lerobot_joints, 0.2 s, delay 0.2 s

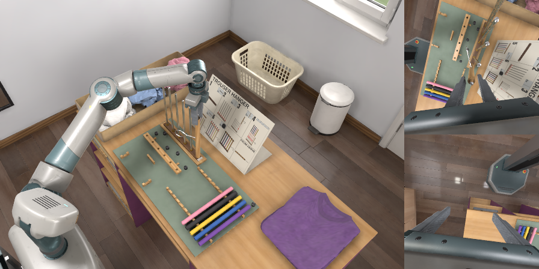R joints 31 109 -9 125 -63 99 -150, 332 -505 313, 0 0 -100, 0 100 0, 128. L joints 114 25 -108 59 112 -96 -31, 745 245 314, 0 0 -100, 88 47 0, 37. Torso joints 658. Base. Camera 143 -552 1442, 39 49 -78, 79 -62 0
{"right_j1.pos": 31.0, "right_j2.pos": 108.9, "right_j3.pos": -8.7, "right_j4.pos": 124.8, "right_j5.pos": -62.9, "right_j6.pos": 99.1, "right_j7.pos": -149.6, "right_grip.pos": 100, "left_j1.pos": 114.2, "left_j2.pos": 25.1, "left_j3.pos": -107.5, "left_j4.pos": 58.5, "left_j5.pos": 112.1, "left_j6.pos": -95.7, "left_j7.pos": -30.7, "left_grip.pos": 29, "t1.pos": 657.5, "forward.pos": 0.0, "left.pos": 0.0, "turn_left.pos": 0.0}

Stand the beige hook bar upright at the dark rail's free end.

{"right_j1.pos": 31.0, "right_j2.pos": 108.9, "right_j3.pos": -8.7, "right_j4.pos": 124.8, "right_j5.pos": -63.0, "right_j6.pos": 99.1, "right_j7.pos": -149.6, "right_grip.pos": 100, "left_j1.pos": 113.7, "left_j2.pos": 25.1, "left_j3.pos": -107.5, "left_j4.pos": 58.8, "left_j5.pos": 111.8, "left_j6.pos": -95.3, "left_j7.pos": -30.5, "left_grip.pos": 29, "t1.pos": 657.5, "forward.pos": 0.1, "left.pos": 0.0, "turn_left.pos": 0.0}
